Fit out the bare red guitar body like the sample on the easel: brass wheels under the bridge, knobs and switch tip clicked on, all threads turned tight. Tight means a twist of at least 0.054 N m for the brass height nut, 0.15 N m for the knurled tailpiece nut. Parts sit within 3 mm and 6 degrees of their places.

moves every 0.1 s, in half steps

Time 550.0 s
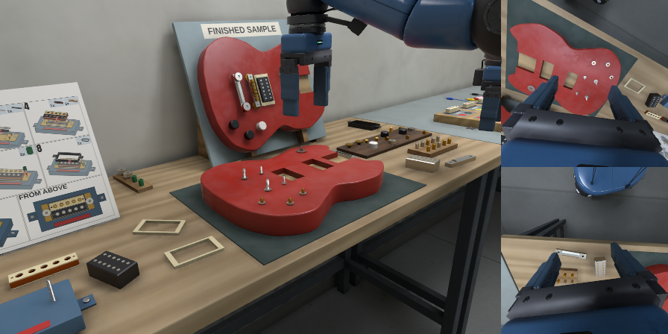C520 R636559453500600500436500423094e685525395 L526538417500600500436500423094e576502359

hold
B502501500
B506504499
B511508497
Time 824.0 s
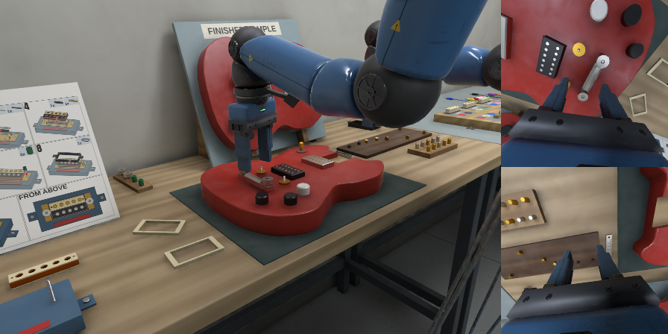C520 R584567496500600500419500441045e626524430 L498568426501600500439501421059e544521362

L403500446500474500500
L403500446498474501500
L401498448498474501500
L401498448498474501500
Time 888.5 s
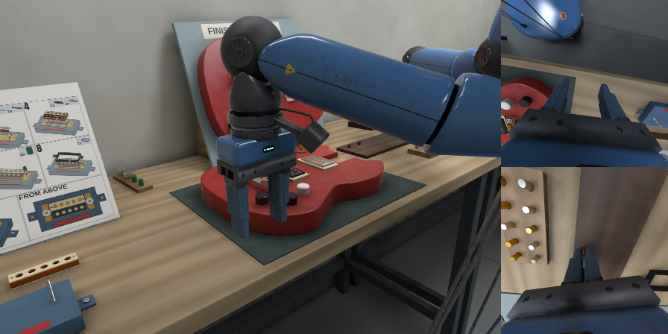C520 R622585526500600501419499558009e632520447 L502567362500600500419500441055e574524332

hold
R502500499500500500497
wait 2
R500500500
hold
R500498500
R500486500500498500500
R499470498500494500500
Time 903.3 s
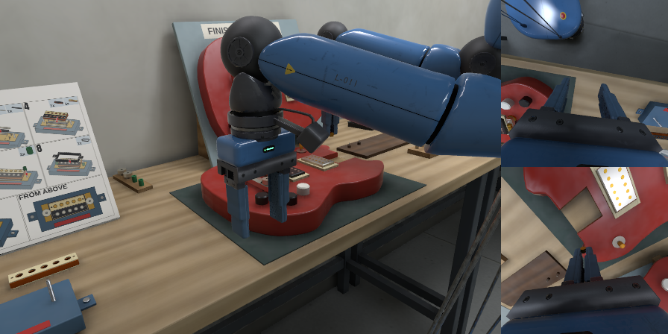C520 R549566478500600500402500480009e612521431 L502567362500600500419500441055e574524332

R423498426500482500500
R425498425498480501500
R425498425498480501500
R423500426498482501500
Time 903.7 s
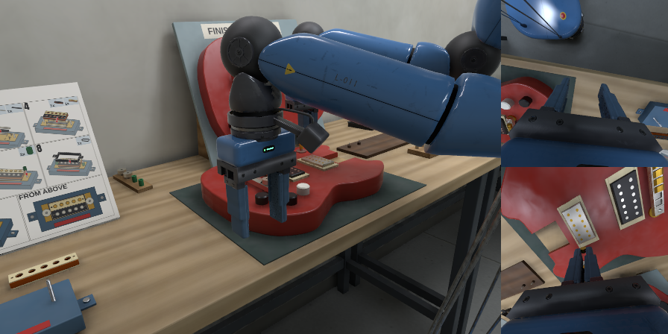C520 R530566459500600500407500464009e603518429 L502567362500600500419500441055e574524332

R423500426498482501500
R425500425500482500500
R428498430501482502500
R435498437499482503500
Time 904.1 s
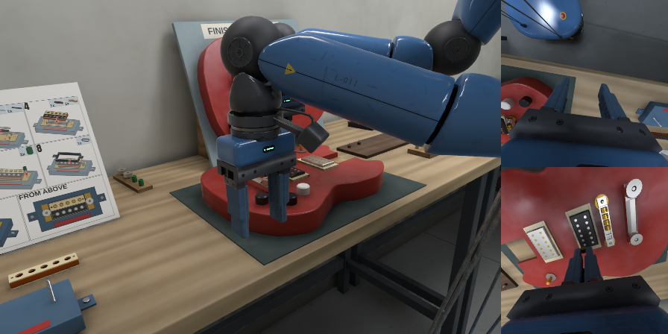C520 R514566443500600501413501451009e591513425 L502567362500600500419500441055e574524332

R452498452498482501500
R471498471498484501500
R486500485498490501500
R494500494500494500500
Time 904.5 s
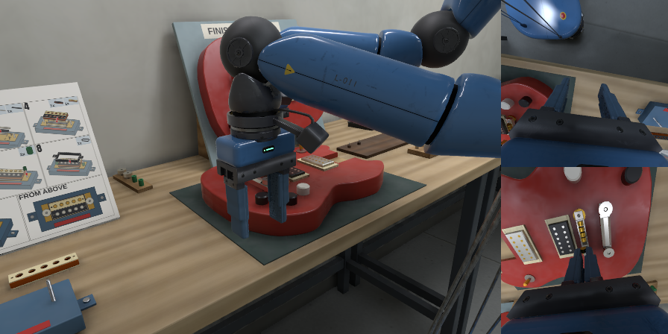C520 R506566435500600500419500442009e585509423 L502567362500600500419500441055e574524332

R499500498
hold
hold
hold
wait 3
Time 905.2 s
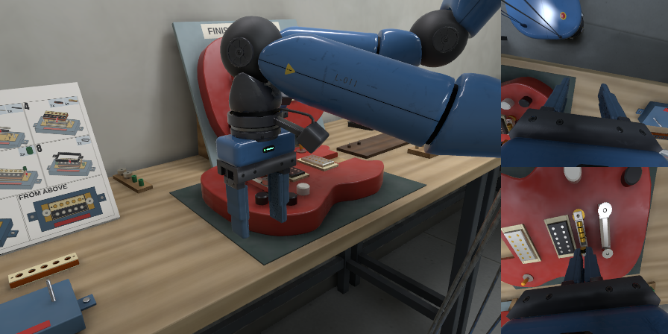C520 R506566435500600500419500441009e585509423 L502567362500600500419500441055e574524332

R500510500
R500522500
R500526500
R500522500
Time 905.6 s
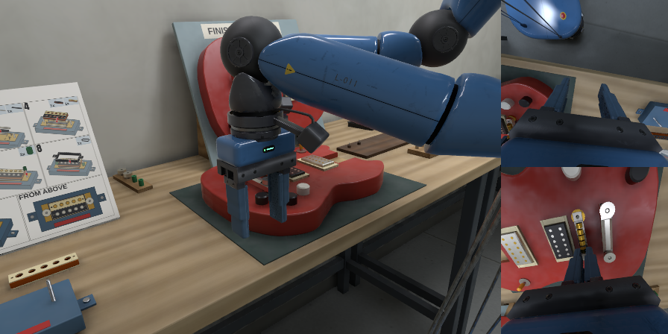C520 R506571435500600500419500441009e585509423 L502567362500600500419500441055e574524332

R500516500
R500510500
R500506500
hold
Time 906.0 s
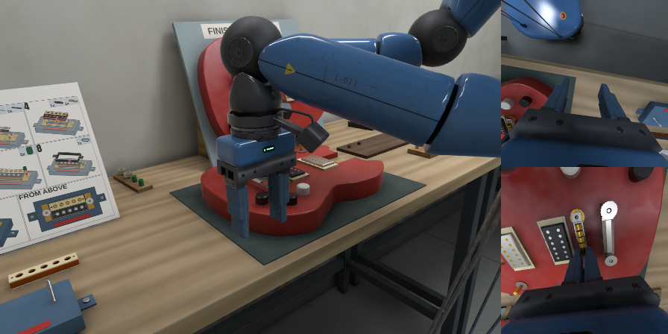C520 R505573435500600500419500441009e584509423 L502567362500600500419500441055e574524332

hold
R500502500500500500507
hold
hold
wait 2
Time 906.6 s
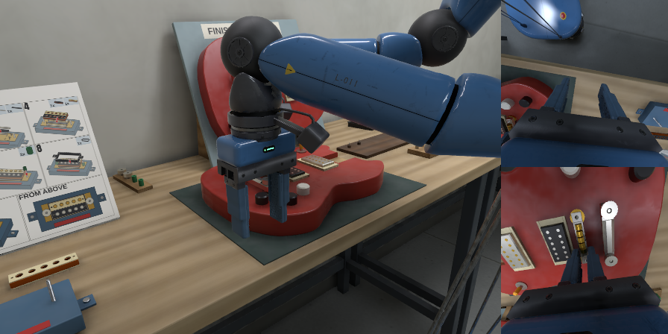C520 R505573435500600500419500441016e584509423 L502567362500600500419500441055e574524332

hold
hold
hold
R502484499500498500500
R504470502500494500500
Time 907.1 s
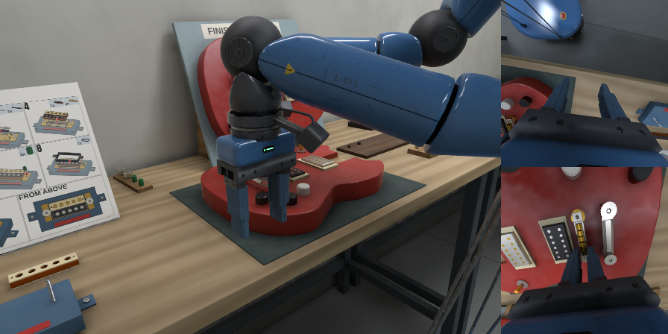C520 R506572435500600500420500440016e585509423 L502567362500600500419500441055e574524332

R519472514500486500500
R536482526500478500500
R556490542500476500500
R571498554500476500500
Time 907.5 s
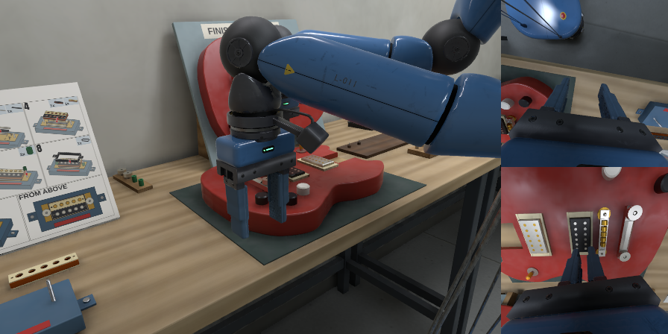C520 R515567442500600500431500428016e591513424 L502567362500600500419500441055e574524332

R580500560500476500500
R584500562500476500500
R585500564500476500500
R585500564500474500500
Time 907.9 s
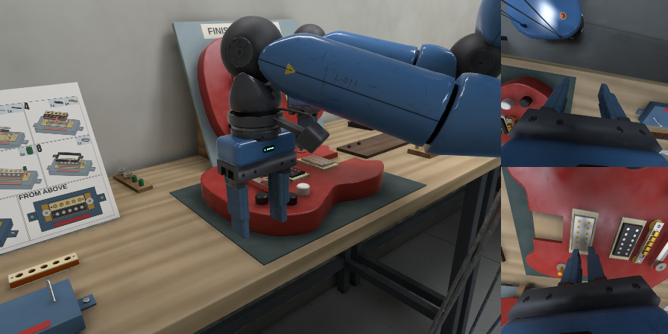C520 R531567455499600500443499418016e606520426 L502567362500600500419500441055e574524332

R584500562501474497500
R584500562501476497500
R585500564502476499500
R585502564502476499500
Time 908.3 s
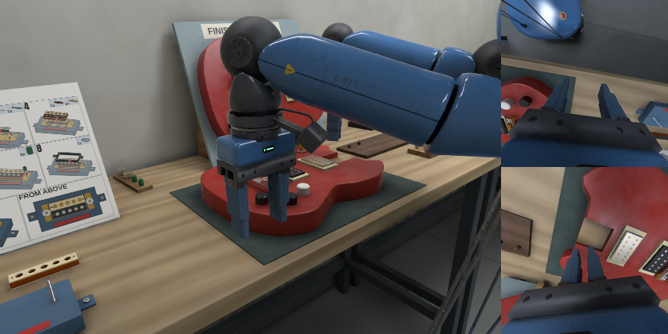C520 R552568470499600500463499407016e617523427 L502567362500600500419500441055e574524332

R583500565500476500500
R583500565500476500500
R585500564502476499500
R584500562502476499500
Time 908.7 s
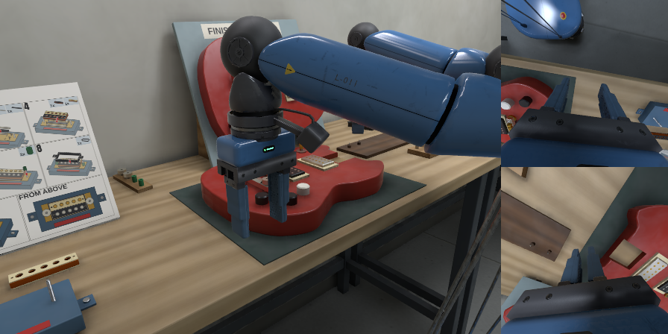C520 R571568484499600499480499402016e624524427 L502567362500600500419500441055e574524332

R582500563502476499500
R585500564502476499500
R585500564501476497500
R583500565501474497500
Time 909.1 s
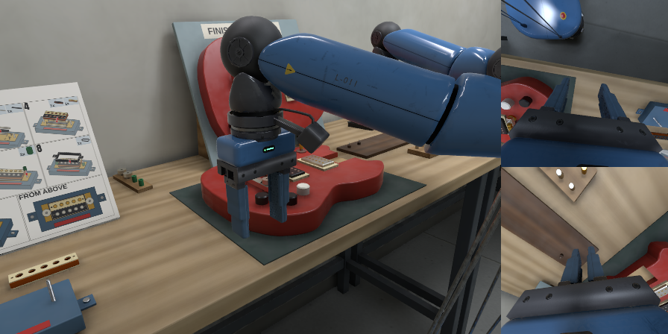C520 R590568498500600499499499400016e628524429 L502567362500600500419500441055e574524332

R583500565500474500500
R583500565500476500500
R585500564502476499500
R584498567502476499500
